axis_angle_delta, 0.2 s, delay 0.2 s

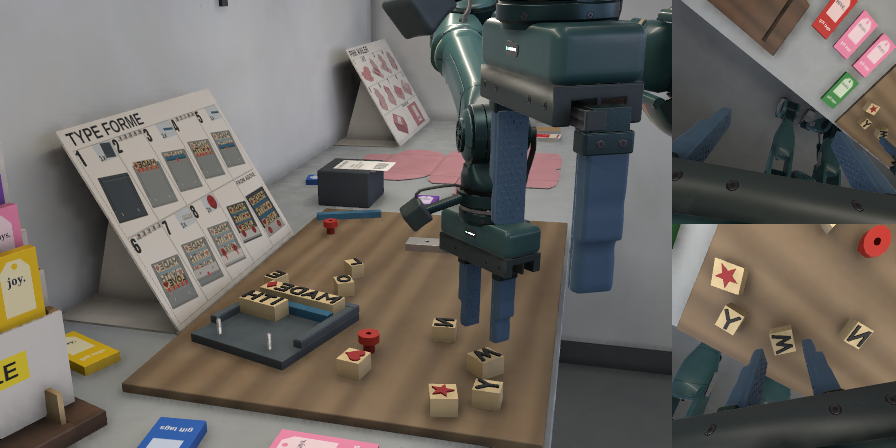R 332 -73 73, 1 0 -100, 52 -86 0, 40. L 353 270 289, 0 0 -100, 18 -98 0, 110. Base. Camera 454 699 430, 5 -95 -30, -100 -4 -3

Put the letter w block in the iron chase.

right position: -0.2 0.1 -3.2
left position: 0.0 0.0 0.0
base: 0.0 0.0 0.0
